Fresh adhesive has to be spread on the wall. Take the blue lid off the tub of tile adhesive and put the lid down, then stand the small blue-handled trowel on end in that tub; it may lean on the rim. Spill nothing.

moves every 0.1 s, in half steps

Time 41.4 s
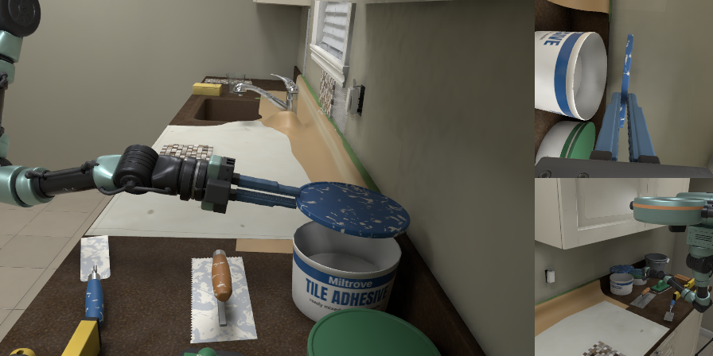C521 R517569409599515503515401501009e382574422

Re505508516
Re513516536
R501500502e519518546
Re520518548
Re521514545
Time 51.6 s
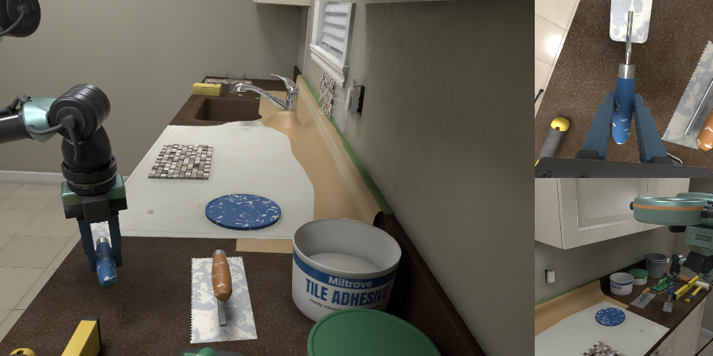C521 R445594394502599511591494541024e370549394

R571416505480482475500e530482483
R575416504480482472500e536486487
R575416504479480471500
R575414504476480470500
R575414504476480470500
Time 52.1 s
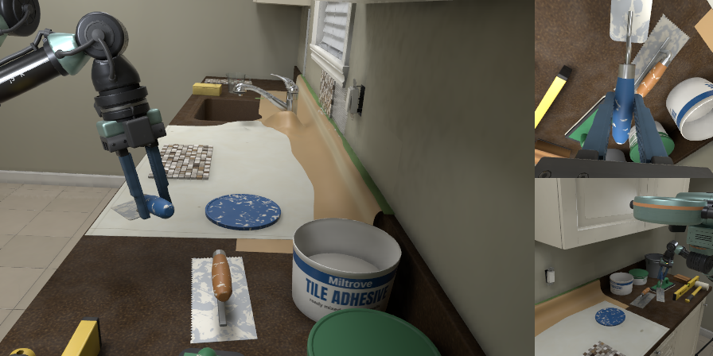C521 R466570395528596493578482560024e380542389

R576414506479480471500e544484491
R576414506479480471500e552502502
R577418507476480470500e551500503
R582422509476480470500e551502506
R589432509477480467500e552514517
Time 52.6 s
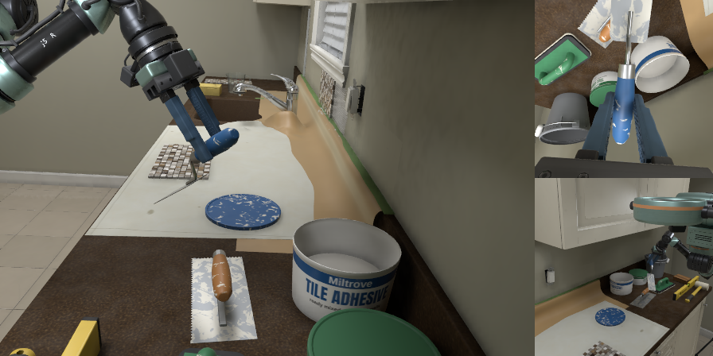C521 R488547397555581482559477578024e394540388

R597448509477480467500e547520521
R603456510474478467500e543524525
R605460513473478466500e540526527
R605464513474478464500e530518522
R605468513475478466500e525508516
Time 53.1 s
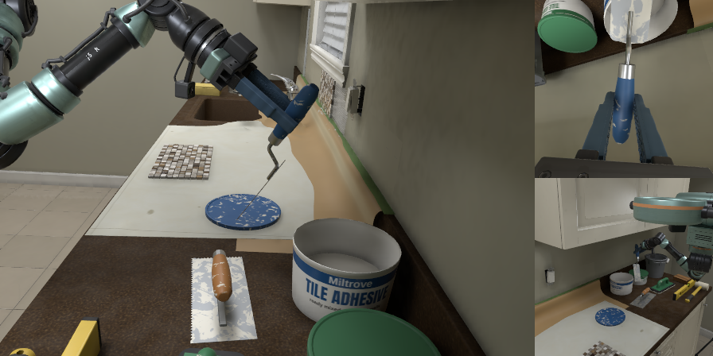C521 R517536401581555480534483592024e406545394

R604476514478480469500e530502515
R602484516479482473500e535500515
R602492516480484475500
R602496516483484475500
R601498517484484477500
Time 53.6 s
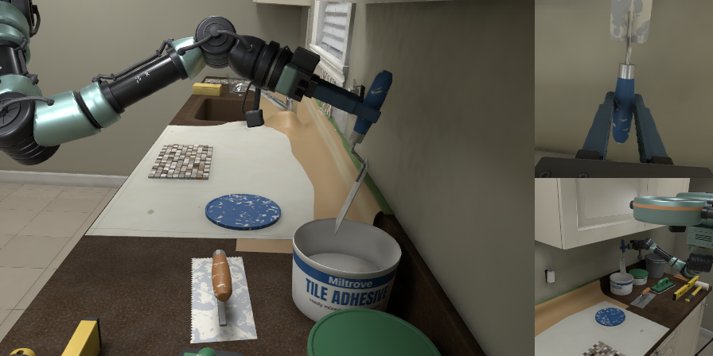C521 R546532405594530487516495599024e417544399

R592498513484486480500
R556500509490492487500
hold
R499500498
hold
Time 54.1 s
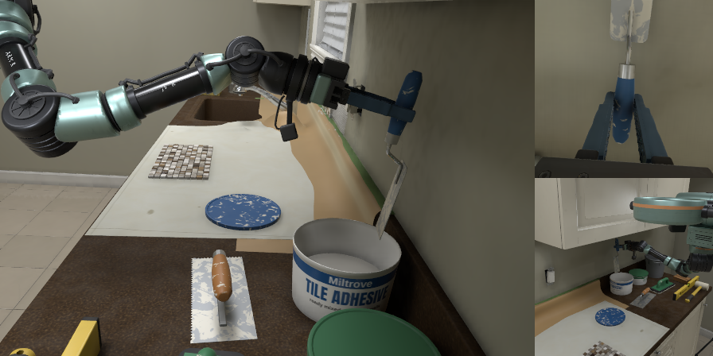C521 R556532407597522490510500599024e423542401

R503504498
R516522498
R527538499
R527548499
R519550498
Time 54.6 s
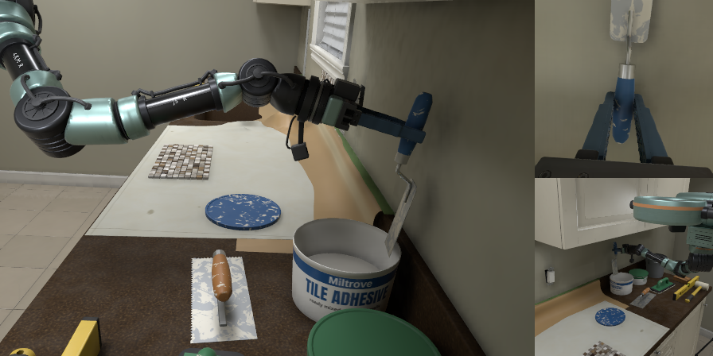C521 R561541406597522490510500599024e426542404

R509548498
R502546499
R496548501
R493546501
R492546499
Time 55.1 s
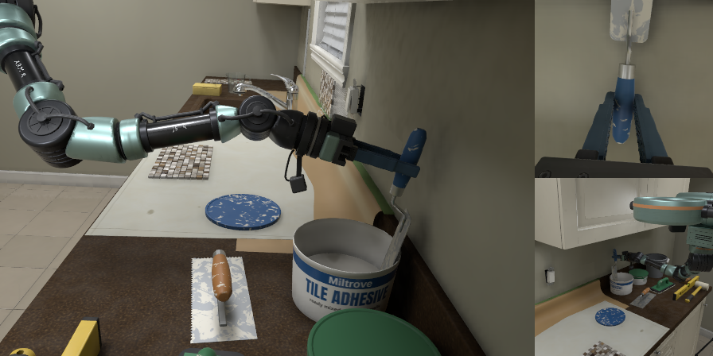C521 R561554406597522490510500599024e424548407

R492544499
R493538501
R494532502
R496526501
R497520500
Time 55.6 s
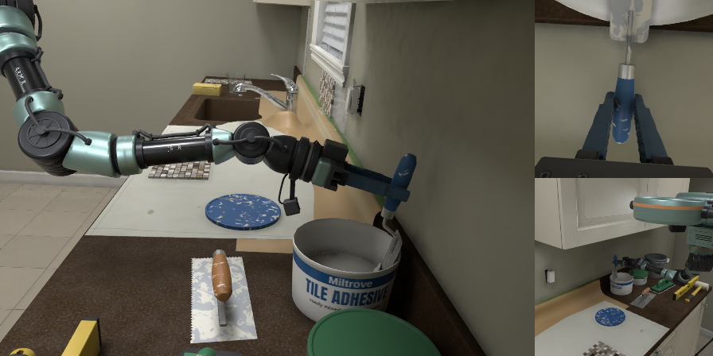C521 R559563406597522490510500599024e422553410

R497510500
hold
hold
hold
hold
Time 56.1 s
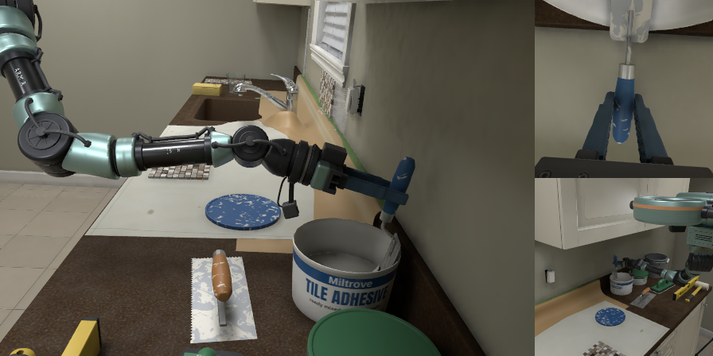C521 R559564406597522490510500599024e422553410

hold
hold
R500498500499500498526
R500500500
hold
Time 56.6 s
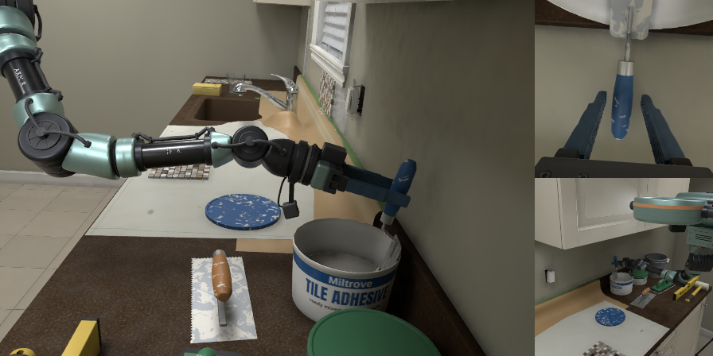C521 R559564406597522490510500599050e422554410

hold
R500500500501500502530
R484496502
R460490504e463526499
R443486505e448534498
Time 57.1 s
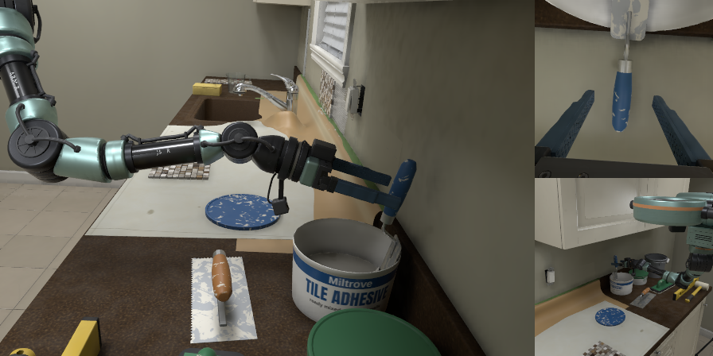C521 R553563407597522490510500599080e418556410

R437482507e443530497
R432480508e441528496
R425476509e436526497
R421472510
R418468509
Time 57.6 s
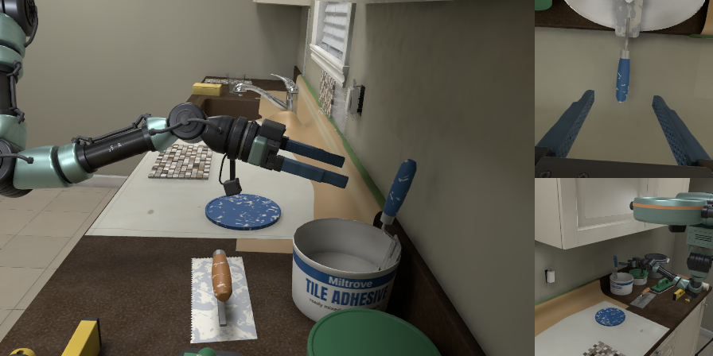C521 R532556409597522490511500599080e401564409

R439476507
R475490504
hold
hold
hold
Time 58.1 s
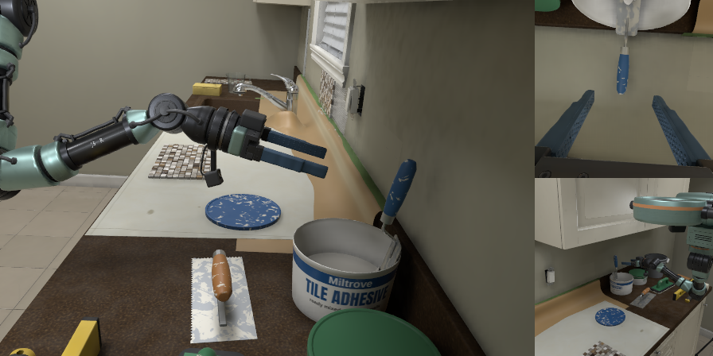C521 R527554410597522490510500599080e395566410

R499500498
hold
hold
hold
hold
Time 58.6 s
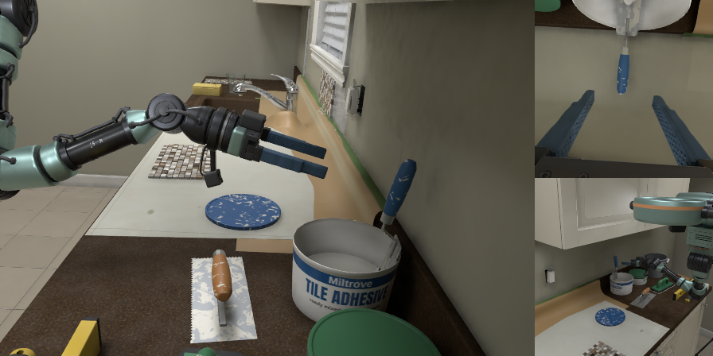C521 R527554410597522490510500599080e394566410

hold
hold
hold
hold
hold
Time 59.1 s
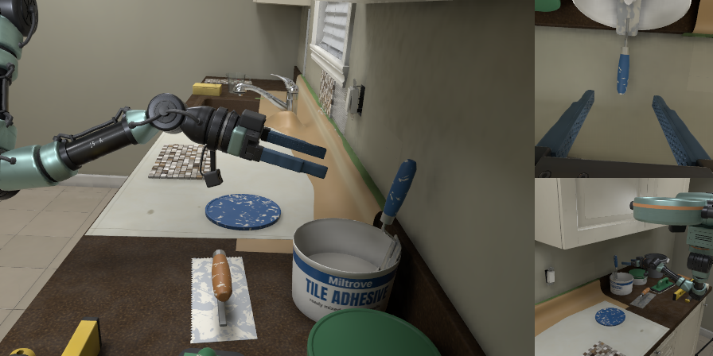C521 R527554410597522490510500599080e394566410

hold
hold
hold
hold
hold
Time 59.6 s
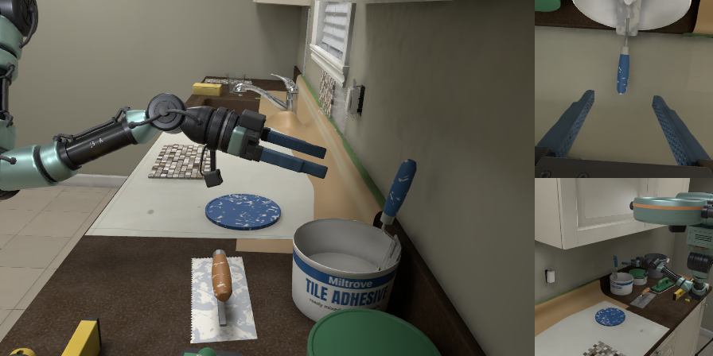C521 R527554410597522490510500599080e394566410

done
